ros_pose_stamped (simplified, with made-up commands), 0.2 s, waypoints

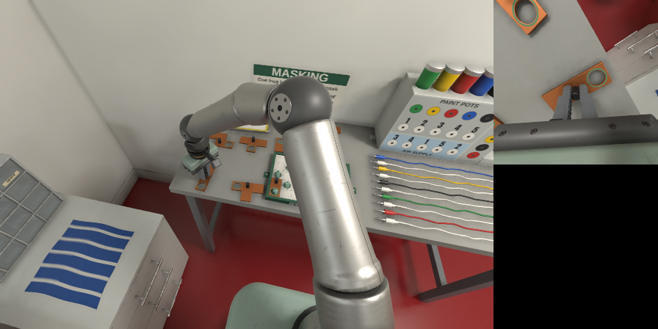R 449 415 21, 0 0 -100, -87 50 0, 12. Camera 6 166 704, 60 13 -79, 22 -98 0
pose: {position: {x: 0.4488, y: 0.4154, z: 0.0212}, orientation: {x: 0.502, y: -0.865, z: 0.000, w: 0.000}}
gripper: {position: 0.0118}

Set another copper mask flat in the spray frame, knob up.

pose: {position: {x: 0.4488, y: 0.4154, z: 0.0322}, orientation: {x: 0.502, y: -0.865, z: 0.001, w: 0.000}}
gripper: {position: 0.0000}
